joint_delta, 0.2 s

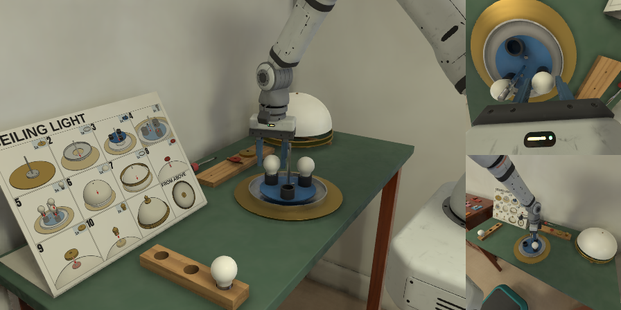R joints 10 40 106 0 33 54, 576 -87 79, 0 0 -100, 90 44 1, 49. Torso joints 516. Base. Camera -10 744 497, 61 -70 -37, -76 -65 -1

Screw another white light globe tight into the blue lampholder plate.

R501501499501501234501 B500500500
